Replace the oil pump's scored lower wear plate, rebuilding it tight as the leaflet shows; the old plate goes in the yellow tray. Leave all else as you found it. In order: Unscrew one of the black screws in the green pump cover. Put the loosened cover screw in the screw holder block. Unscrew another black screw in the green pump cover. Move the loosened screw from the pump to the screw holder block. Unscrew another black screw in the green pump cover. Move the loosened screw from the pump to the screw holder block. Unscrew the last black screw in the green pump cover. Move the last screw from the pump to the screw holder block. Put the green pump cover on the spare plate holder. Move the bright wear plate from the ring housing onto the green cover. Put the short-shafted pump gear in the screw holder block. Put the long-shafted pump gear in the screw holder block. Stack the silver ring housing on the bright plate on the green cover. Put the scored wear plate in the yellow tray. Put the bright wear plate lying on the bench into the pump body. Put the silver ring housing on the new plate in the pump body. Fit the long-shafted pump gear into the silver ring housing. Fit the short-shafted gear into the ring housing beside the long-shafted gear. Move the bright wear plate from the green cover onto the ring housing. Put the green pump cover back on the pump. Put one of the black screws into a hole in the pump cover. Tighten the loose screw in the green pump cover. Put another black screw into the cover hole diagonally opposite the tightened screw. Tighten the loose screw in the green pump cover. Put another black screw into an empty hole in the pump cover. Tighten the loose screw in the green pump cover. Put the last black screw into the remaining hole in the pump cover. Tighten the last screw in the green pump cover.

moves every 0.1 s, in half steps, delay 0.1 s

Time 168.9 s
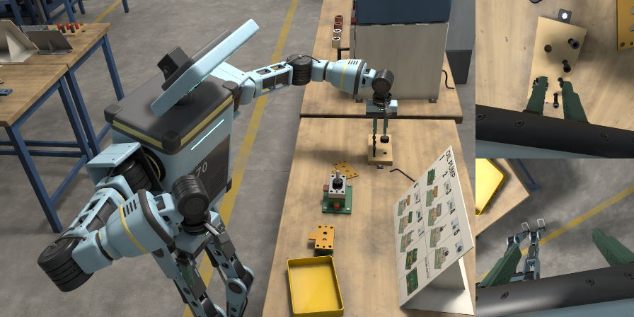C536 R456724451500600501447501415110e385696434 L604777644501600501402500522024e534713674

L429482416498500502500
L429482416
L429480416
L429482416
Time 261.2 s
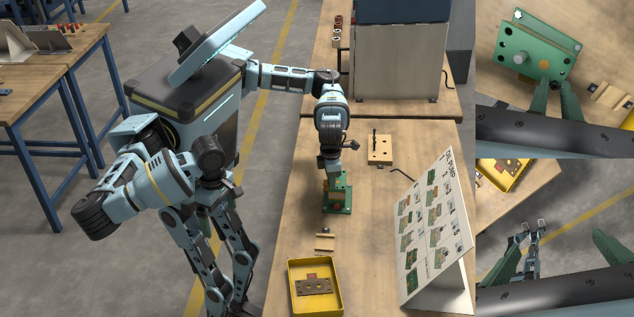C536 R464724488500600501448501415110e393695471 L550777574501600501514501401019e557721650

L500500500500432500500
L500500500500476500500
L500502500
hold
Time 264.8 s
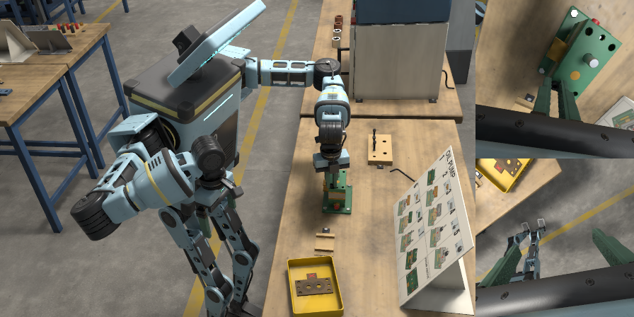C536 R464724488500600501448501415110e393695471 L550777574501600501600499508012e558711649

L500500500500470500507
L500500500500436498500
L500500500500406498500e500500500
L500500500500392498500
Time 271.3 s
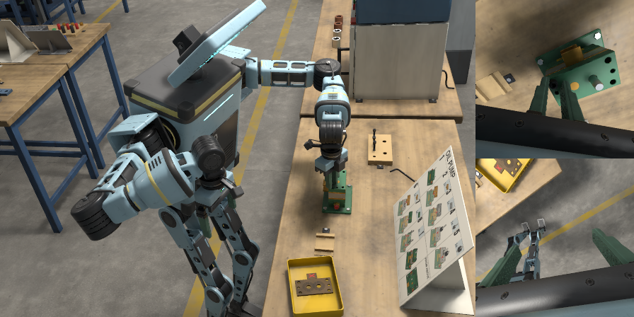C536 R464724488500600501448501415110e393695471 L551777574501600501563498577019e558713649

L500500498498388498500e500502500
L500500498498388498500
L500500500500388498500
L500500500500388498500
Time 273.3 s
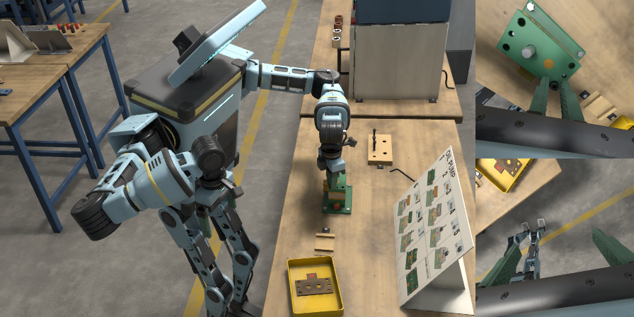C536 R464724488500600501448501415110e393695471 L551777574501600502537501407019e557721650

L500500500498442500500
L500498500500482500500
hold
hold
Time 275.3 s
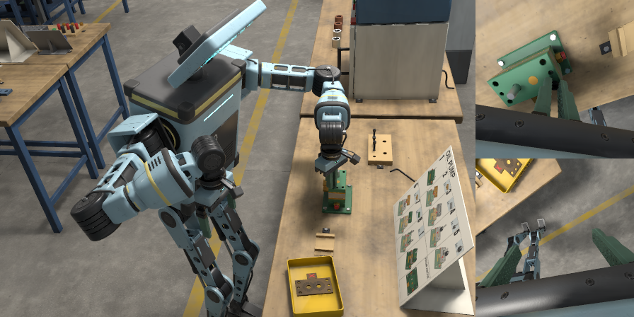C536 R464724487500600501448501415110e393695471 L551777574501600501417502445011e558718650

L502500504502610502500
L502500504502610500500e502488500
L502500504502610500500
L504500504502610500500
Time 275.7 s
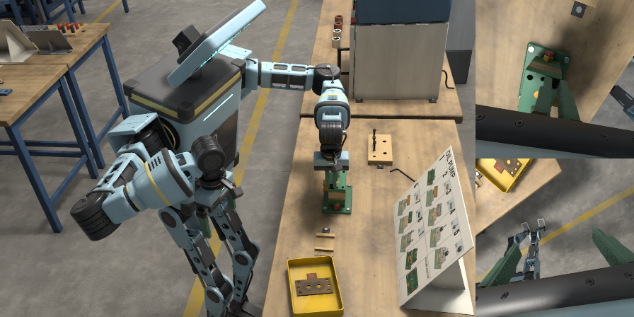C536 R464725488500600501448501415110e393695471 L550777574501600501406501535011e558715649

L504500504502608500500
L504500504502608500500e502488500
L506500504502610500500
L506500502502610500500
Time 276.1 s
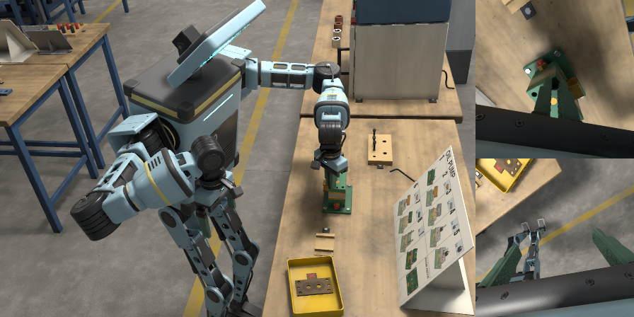C536 R464724488500600501448501415110e393695471 L550777574501600501453500588011e558714649

L506500502502610500500e500490498
L506500502502610500500
L502500502502596500500
L500500502502556500500
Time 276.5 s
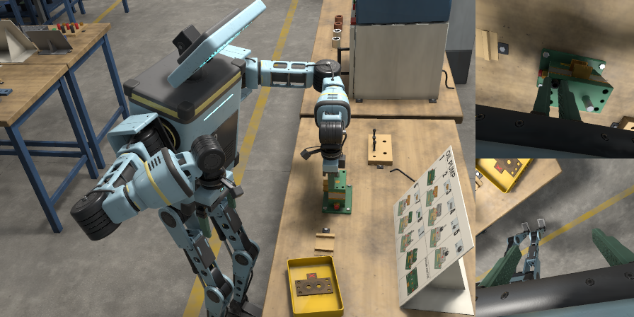C536 R464724488500600501448501415110e393695471 L551777574501600501542498591013e558712649

L500500502500518500500
hold
hold
L502500502500498500511
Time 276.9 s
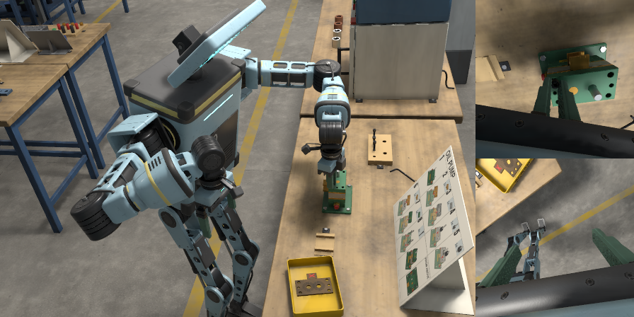C536 R464724488500600501448501415110e393695471 L551777574501600501556499583012e558712649

L502496502
L502476504
L507454510502494500500
L524438531500474498500e506462532
L537450554500452500500
L548474565500432500500
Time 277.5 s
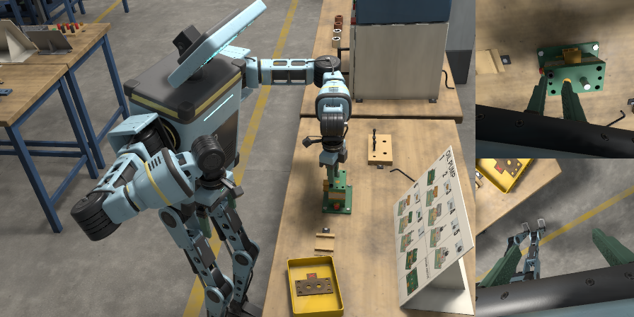C536 R464724487501600501448501415110e393695471 L553769577502600501549498587023e559708653

L554490569498416500500
L554504571498410500500
L555508573500408500500e492500567
L554512571500408500500e490500563
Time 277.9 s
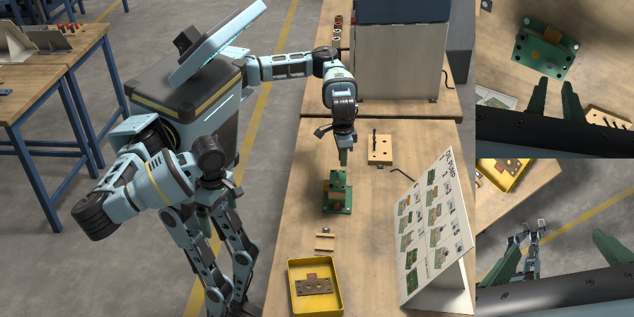C536 R464724488500600501448501415110e393696471 L564766592501600500492500600023e559707668

L554516571500408500500e488504559
L554520571500408500500e487508557
L556518569500408500500e487506553
L554520571500408500500e485508549
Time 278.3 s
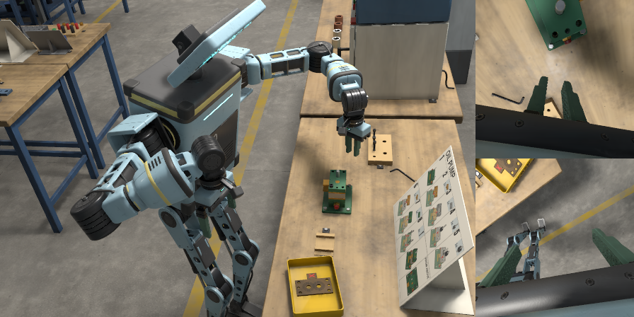C536 R464725488500600501448501415110e393696471 L577770610501600500423500564023e555708684

L554516571500408500500e485506545
L554516569500410500500e484504539
L554522571500410500500e486506535
L556518571500408500500
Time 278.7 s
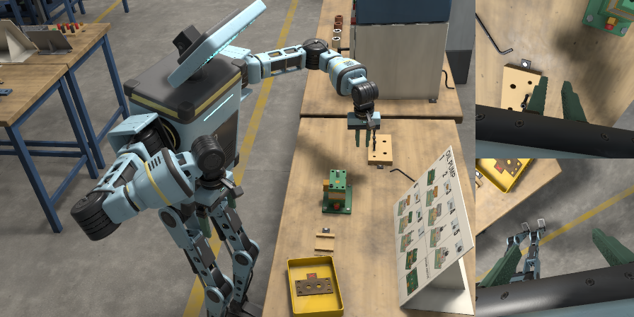C536 R464724488500600501448501415110e393695471 L587774624500600500400500508023e553709691

L554520569500412500500
L550520565500430498500
L544526559500450500500
L530530538500472500500
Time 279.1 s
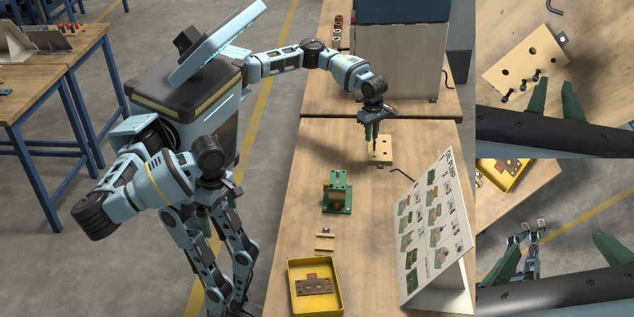C536 R464724488500600501448501415110e393695471 L599778639500600500415500447023e550711697

L517528519500488500500
L506518508
hold
hold
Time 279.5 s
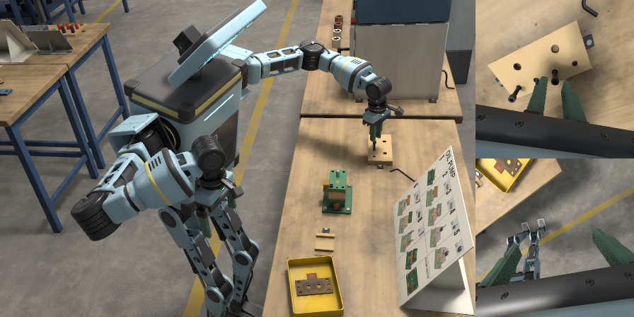C536 R464724488500600501448501415110e393696471 L604784645500600500423500436023e550713698

hold
L498508500502500502500
L498518500506500502500
L498520500
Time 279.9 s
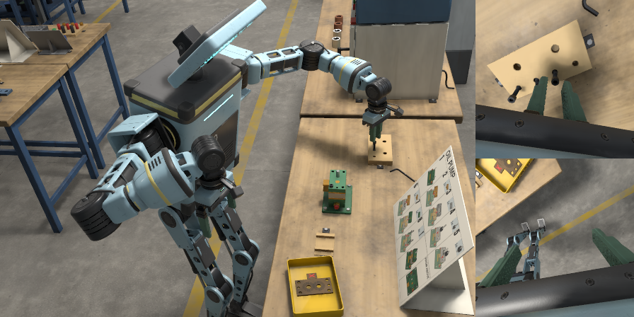C536 R464724488500600501448501415110e393695471 L603784645499600501423500436023e550713697

L500514498
L500508500
hold
L500500502500500502500
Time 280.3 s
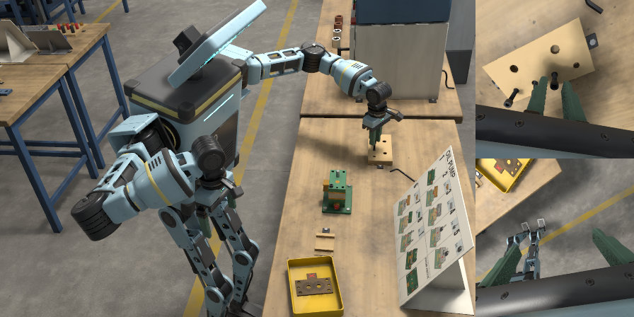C536 R464724488500600501448501415110e393696471 L603788645499600503423501436023e550715696

L500500500
hold
hold
hold
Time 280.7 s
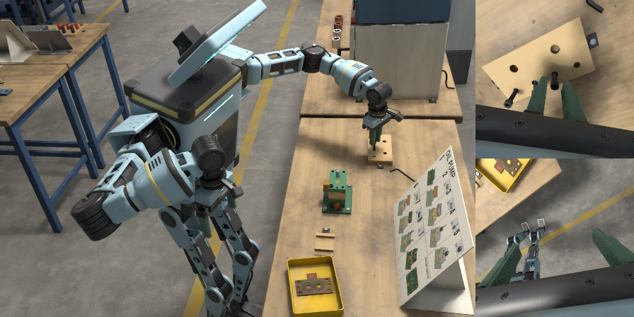C536 R464724488500600501448501415110e393696471 L603788645498600503423500436023e550715696

L500500500500500500477
hold
hold
hold
hold
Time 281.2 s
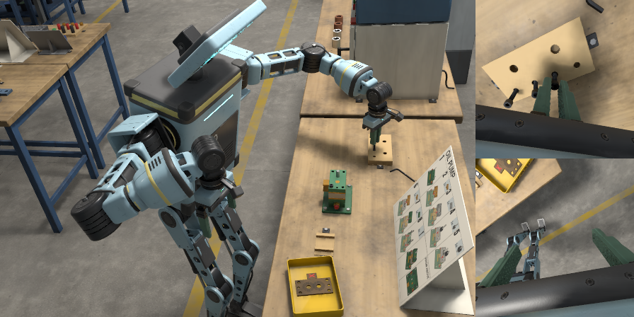C536 R464724488500600501448501415110e393695471 L603788645498600503423500436012e550715696

hold
L500480500
L498460498e498480506
L489444487500492498500e498474506
L476440471500480500500
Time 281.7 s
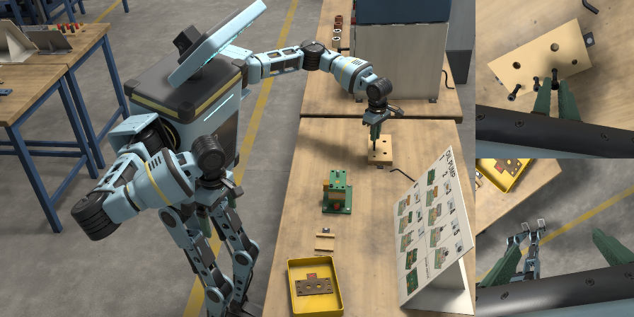C536 R464724488500600501448501415110e393695471 L602780644499600502425501434012e550711697

L463448452500454500500
L452460437500428500500
L448468433502418500500
L448472433500414498500e513488475
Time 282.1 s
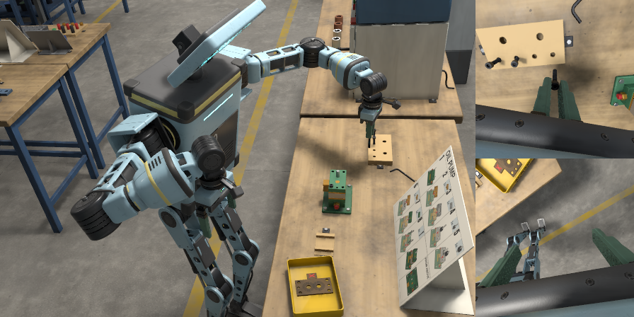C536 R464724488500600501448501415110e393695471 L594771633499600502456501410012e551709696

L448472431500412498500
L448472433500412500500
L448470433500412500500
L448472431500412498500
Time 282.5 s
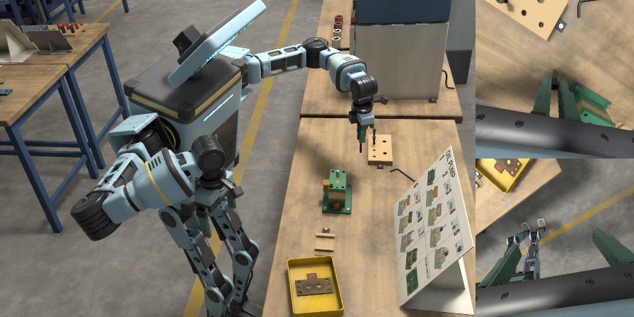C536 R464724488500600501448501415110e393695471 L582764616499600501528501404012e554707687

L448472431500412498500e513486455
L448470433498412500500e513484453
L448472435498420500500e511486451
L452480437500432500500
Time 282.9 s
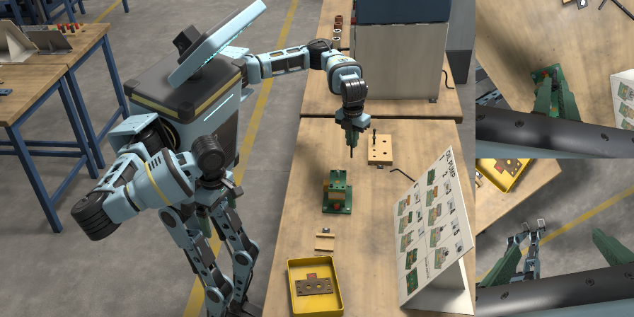C536 R464725488500600501448501415110e393696471 L570758601500600500580500440012e557704677

L461490448500452500500
L474512466500476500500
L487516483498492500500
L496508494
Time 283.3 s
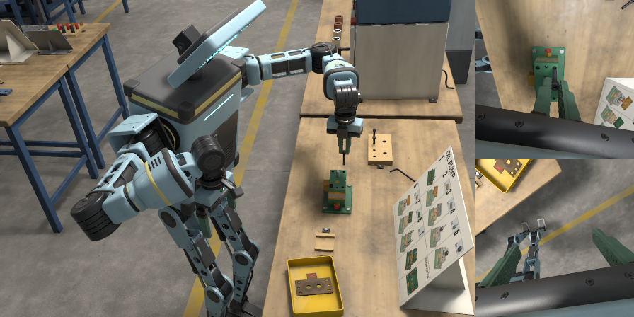C536 R464725488500600501448501415110e393695471 L564759593500600500591500460012e559705669

hold
hold
hold
L502506500504500500500
L502512500
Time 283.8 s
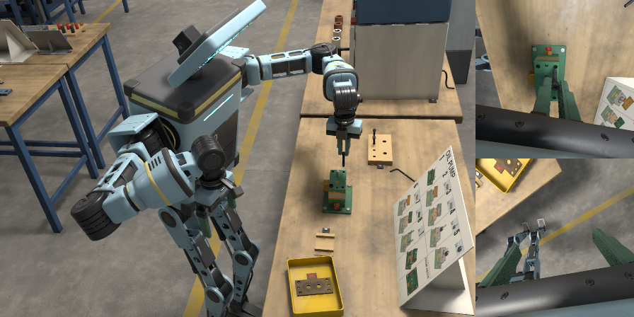C536 R464724488500600501448501415110e393695471 L564759593500600499591500460012e559705670

L500520500
L500526500
L500526500
L500520500
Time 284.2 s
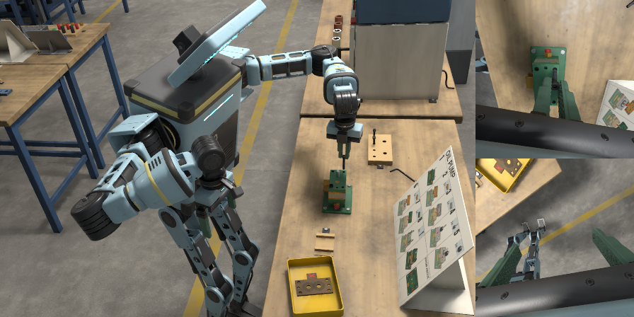C536 R464724488500600501448501415110e393695471 L564763593500600501592501460012e559707669

L500510500
hold
hold
L500516500502498500500
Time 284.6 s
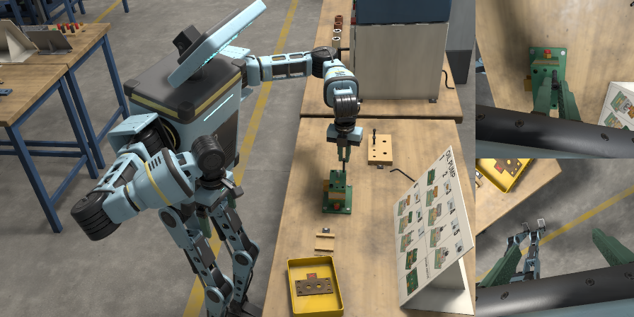C536 R464724488500600501448501415110e393695471 L564766593500600501591500460012e559708669

L500534500
L500542500
L502538500
L502532502
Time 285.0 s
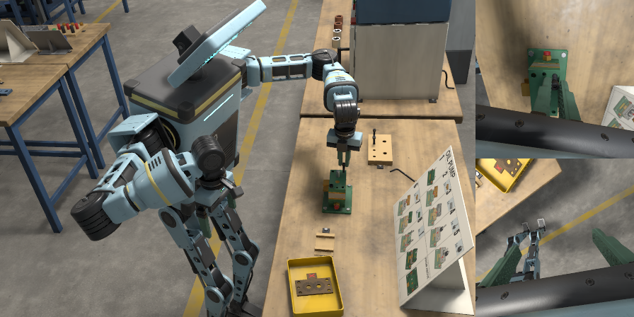C536 R464724488500600501448501415110e393695471 L564773593500600502592501460012e559712668

L500524502e500504500
L500514500
L502504500
hold
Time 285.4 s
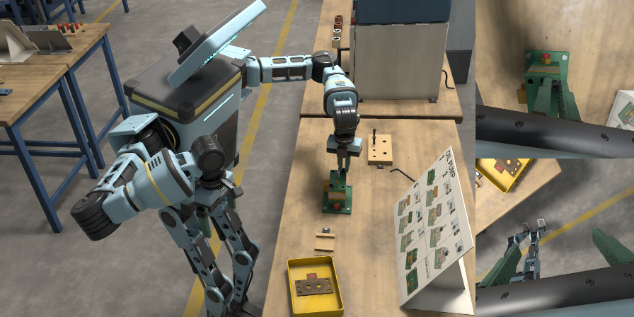C536 R464724488500600501448501415110e393695471 L564777593500600502592501460012e559712668

hold
L502504500500548500500
L502504500500594500500
L502504500500610502500e500494500
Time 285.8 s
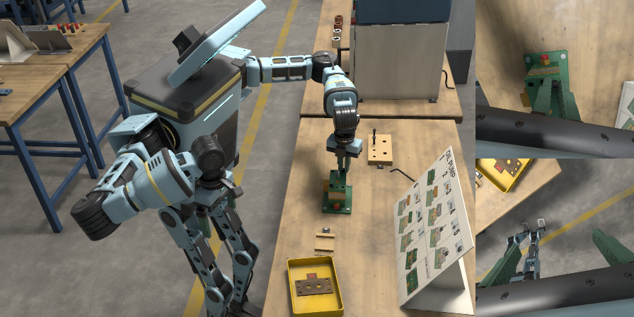C536 R464724488500600501448501415110e393695471 L564777593501600502579501439012e559712668

L502504500500612502500
L502504500500612502500
L502504500500612502500e500496500
L502504500500612502500
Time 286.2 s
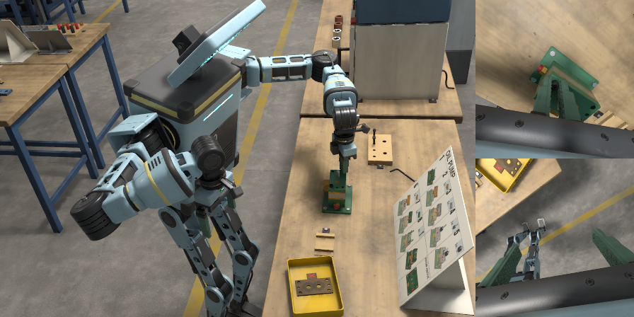C536 R464724488500600501448501415110e393695471 L564777593501600502498502400012e559711668

L502504500500612502500
L502504500500612502500e502496498
L502504502500612502500
L502502502502614502500
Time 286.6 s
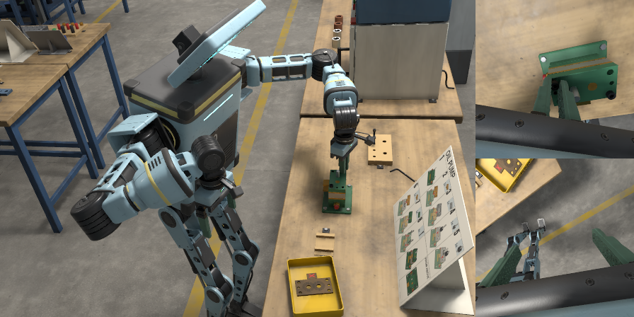C536 R464725488500600501448501415110e393696471 L564777593500600501424501435012e559710668

L502502502502614502500e500494498
L502502502500612502500
L502502502500612502500
L502502502500612502500e500496500
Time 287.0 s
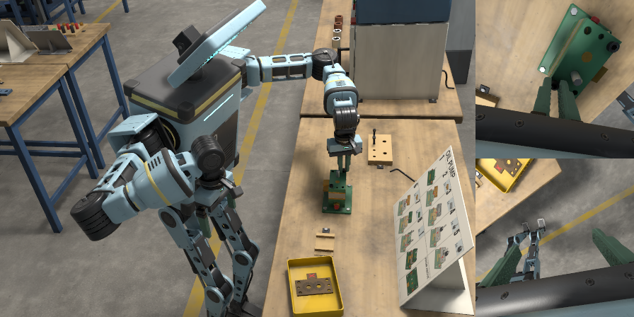C536 R464724488500600501448501415110e393695471 L564777593500600502400500504012e559710667

L502502502500612500500
L502502502500612500500
L502502502500612502500e500494498
L502502502500612502500
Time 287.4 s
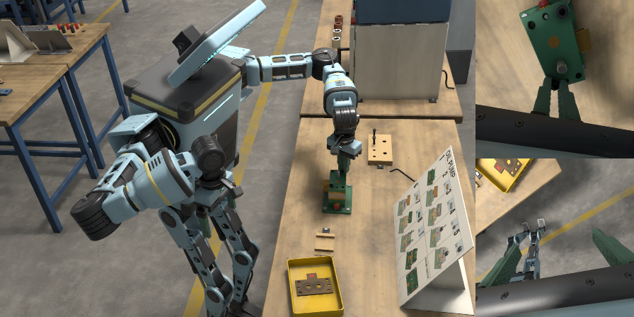C536 R464724488500600501448501415110e393695471 L564777593500600501445499584012e559709667

L502502502500612502500
L504502502500612502500e500496498
L504502502500610500500
L504502500500610500500
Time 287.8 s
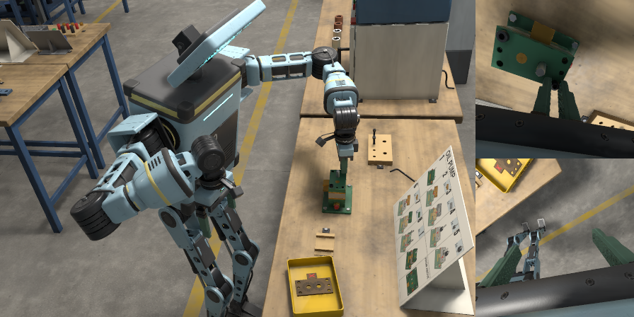C536 R464724488500600501448501415110e393695471 L564777593500600501516499599012e559708667

L502502500500612500500
L502502500500612502500e502494498
L502502500500604502500
L502502500500564500500
